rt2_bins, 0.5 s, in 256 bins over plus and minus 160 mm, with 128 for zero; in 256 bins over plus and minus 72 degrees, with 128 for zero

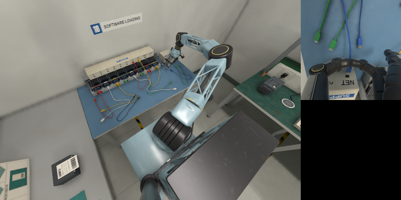R 651 -573 852, 8 16 -98, -8 98 15, 0, tips 0 -12 158, 30 103 172, 0 7 160, -30 103 172. Base. Camera -3 163 1632, 44 -31 -85, -57 -82 0

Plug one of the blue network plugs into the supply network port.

0 140 128 126 132 130 130 254 128 130 127 128 125 130 128 126 126 128 126 130 128 128 128
